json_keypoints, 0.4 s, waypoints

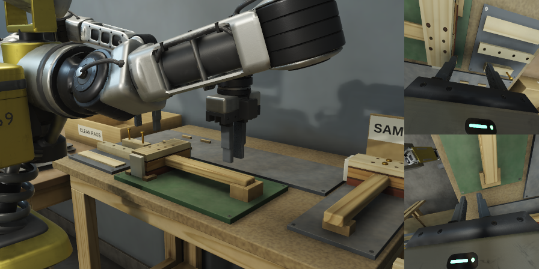R 288 -277 985, 1 0 -100, 100 -2 1, 24. L 377 89 975, 1 0 -100, 1 100 0, 68. Base. Camera -303 -725 1220, 72 65 -26, 67 -75 -1
{"right": {"points": [287.1, -276.8, 1104.7, 265.9, -276.3, 984.5, 309.6, -276.9, 984.8]}, "left": {"points": [375.8, 88.7, 1095.5, 376.9, 132.3, 975.4, 376.3, 44.8, 975.5]}, "base": [0.0, 0.0, 0.000]}

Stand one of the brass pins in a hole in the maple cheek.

{"right": {"points": [287.4, -276.4, 1104.7, 266.0, -276.2, 984.6, 309.7, -276.9, 984.7]}, "left": {"points": [411.8, 200.6, 1085.1, 412.7, 244.2, 965.1, 412.9, 156.6, 965.2]}, "base": [-0.1, 0.0, 0.000]}
